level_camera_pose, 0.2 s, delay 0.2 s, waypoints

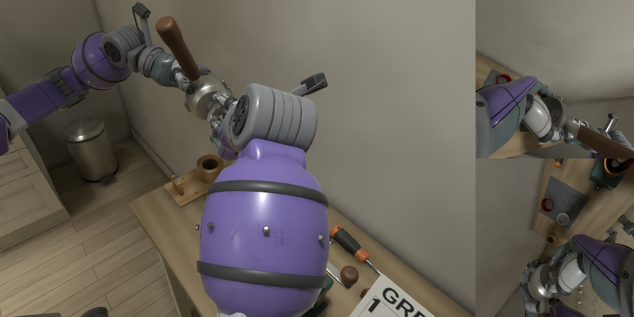R -30 281 439, -46 0 89, 11 99 5, 31, tips 14 24 124, 24 69 125, 6 70 125, -10 40 65. L -55 271 482, 44 -1 -90, -79 -47 -39, 63, tips 13 -11 124, 21 -87 125, 5 -91 125, -13 -87 121. Base. Camera 646, 0 66 75, 100 1 0
R493570360454500589511599505031t500500500i500500500m500500500r500500500 L486568370544499410421453461063t500500500i500500500m500500500r500500500 B500500500

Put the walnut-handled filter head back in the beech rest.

R492570360454500589511599505030t500501500m500499500 L486567370545499411421453461048t507451484i499526496m501518498r502509500
